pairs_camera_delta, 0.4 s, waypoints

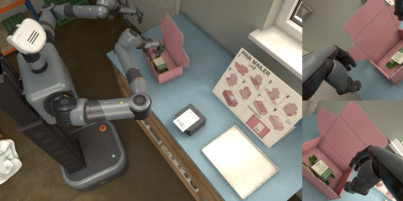R 17 -250 1405, 21 54 82, 84 -53 13, 40, tips 17 18 124, 26 74 125, 6 75 125, -13 40 67. L -92 -446 1501, 22 43 87, -95 31 8, 38, tips 17 -20 123, 26 -74 125, 6 -74 124, -13 -40 67. Base. Camera 1288, -7 -51 -86

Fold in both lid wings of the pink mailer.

R: position x=+80 y=+12 z=-52 rotation rx=+6.5 ry=+1.1 rz=+1.4 grip=-2 thumb thumb_x=+0 thumb_y=+1 thumb_z=+0 index index_x=+0 index_y=-1 index_z=+0 middle middle_x=+0 middle_y=-1 middle_z=+0 ring ring_x=+0 ring_y=+0 ring_z=+0 | L: position x=+88 y=-5 z=-15 rotation rx=-2.2 ry=-3.9 rz=-5.3 grip=+1 thumb thumb_x=+0 thumb_y=+0 thumb_z=+0 index index_x=+0 index_y=+0 index_z=+0 middle middle_x=+0 middle_y=-1 middle_z=+0 ring ring_x=+0 ring_y=+0 ring_z=+0 | base forward=+0 left=+0 turn_left=+0.0
